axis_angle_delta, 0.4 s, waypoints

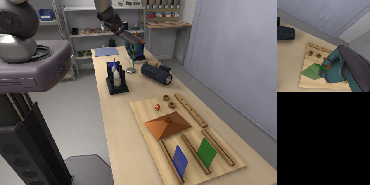R 400 268 286, 3 0 -100, 99 -10 3, 0, tips 15 39 124, 16 54 126, 7 45 64, -10 42 58, -22 42 52. Base. Camera 367 -487 578, 7 82 -56, 100 -8 1

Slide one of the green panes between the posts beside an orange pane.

position: -10.1 9.8 2.6; rotation: -0.01 -0.01 1.00 10.8; thumb: 0.1 0.8 -0.2; index: 0.1 -0.8 -0.3; ring: 0.0 0.0 0.0; little: 0.0 0.0 0.0
base: 0.0 0.0 0.0
